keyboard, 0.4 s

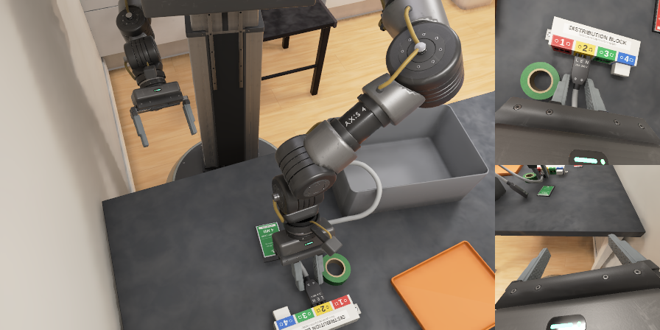R -182 764 623, 32 50 -81, -87 -18 -46, 110. L 128 802 284, 17 86 -48, -94 0 -33, 30. Base. Camera 822, 0 82 58, 100 -1 0

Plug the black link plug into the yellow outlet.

L> a3 f1 w10 x6
